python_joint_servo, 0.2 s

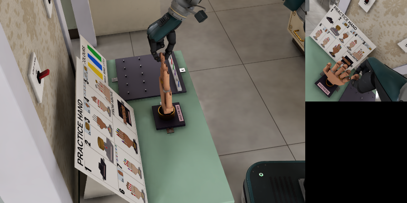R joints 119 34 -103 103 85 -63 52, 564 -9 227, 1 0 -100, 93 36 0, 2, tips 16 35 124, 16 60 125, 7 45 63, -10 43 56, -22 41 51. Torso joints 596. Base. Camera 527 902 905, 6 -72 -69, -100 -3 -6
arm.servo_j([2.069, 0.600, -1.803, 1.797, 1.480, -1.101, 0.899])
arm.gripper.move(0.002)
arm.move_thumb(0.016, 0.035, 0.124)
arm.move_index(0.016, 0.060, 0.125)
arm.move_middle(0.007, 0.045, 0.063)
arm.move_ring(-0.010, 0.043, 0.056)
arm.move_little(-0.022, 0.041, 0.051)
torso.move(0.596)
base.move(0.000, 0.000, 0.000)

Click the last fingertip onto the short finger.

arm.servo_j([2.054, 0.603, -1.808, 1.805, 1.475, -1.066, 0.876])
arm.gripper.move(0.000)
arm.move_thumb(0.021, 0.061, 0.113)
arm.move_index(0.021, 0.034, 0.113)
arm.move_middle(0.007, 0.045, 0.062)
arm.move_ring(-0.010, 0.044, 0.056)
arm.move_little(-0.021, 0.041, 0.051)
torso.move(0.595)
